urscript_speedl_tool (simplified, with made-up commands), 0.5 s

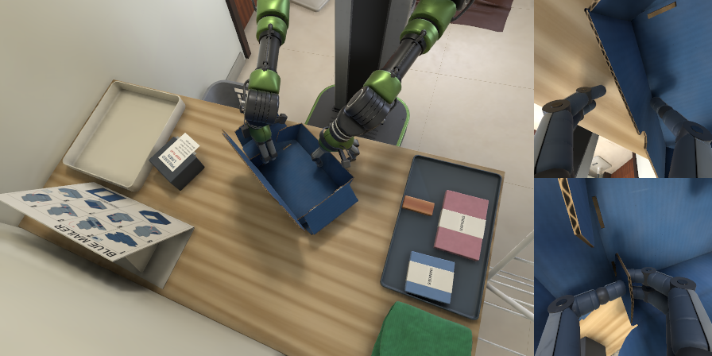R -168 845 439, -1 95 -32, 48 -28 -83, 0, tips 0 -4 124, 12 8 132, -12 9 131. L 39 856 417, 0 100 0, -99 0 -16, 69, tips 0 47 146, 12 -31 147, -12 -46 147. Base. Camera 884, -17 90 39, 98 19 0

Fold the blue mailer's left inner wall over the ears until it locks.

right: speedl(in_tool([0.006, 0.017, 0.007, -0.03, -0.06, -0.12]), a=5)
right: rq_move(255)
right: set_thumb([0.000, 0.000, 0.000])
right: set_index([0.000, 0.000, 0.000])
right: set_middle([0.000, 0.000, 0.000])
left: speedl(in_tool([-0.072, -0.017, -0.036, -0.01, 0.01, -0.44]), a=5)
left: rq_move(119)
left: set_thumb([0.000, -0.003, -0.002])
left: set_index([0.000, 0.000, 0.000])
left: set_middle([0.000, 0.000, 0.000])
set_base([0.000, 0.000, 0.000])
